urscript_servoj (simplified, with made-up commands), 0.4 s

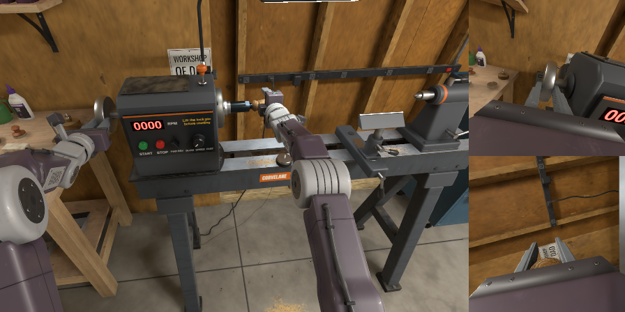R joints 4 59 49 -19 -10 108, 826 -222 192, 99 -1 -14, -14 0 -99, 43. L joints 17 31 96 -34 -30 27, 692 303 210, 98 0 -19, 0 -100 0, 27. Torso joints 600. Camera 20 -8 612, 76 -10 -64, -13 -99 0
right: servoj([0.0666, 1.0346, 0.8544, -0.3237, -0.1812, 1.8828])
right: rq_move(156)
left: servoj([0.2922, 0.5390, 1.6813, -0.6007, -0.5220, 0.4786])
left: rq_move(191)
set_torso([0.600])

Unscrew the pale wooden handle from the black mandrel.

right: servoj([0.0682, 1.0512, 0.8260, -0.3313, -0.1657, 1.8913])
right: rq_move(178)
left: servoj([0.2851, 0.5402, 1.6574, -0.6329, -0.4792, 0.5152])
left: rq_move(255)
